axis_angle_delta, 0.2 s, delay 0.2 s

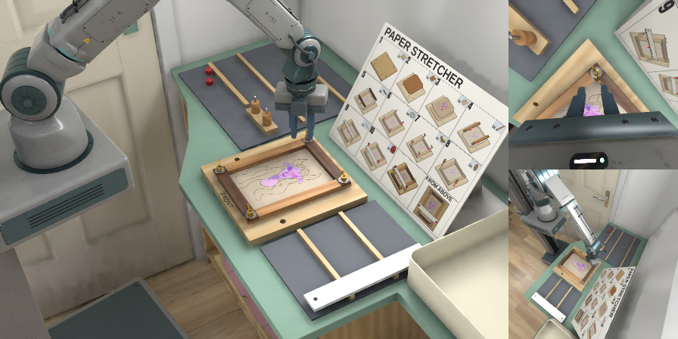R 561 -198 76, -1 -1 -100, 67 -74 0, 26. Base. Camera -226 -1227 1065, 41 65 -64, 81 -58 -7

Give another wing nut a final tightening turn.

position: 1.1 0.6 -0.1; rotation: 0.04 -0.02 1.00 9.5
base: 0.0 0.0 0.0
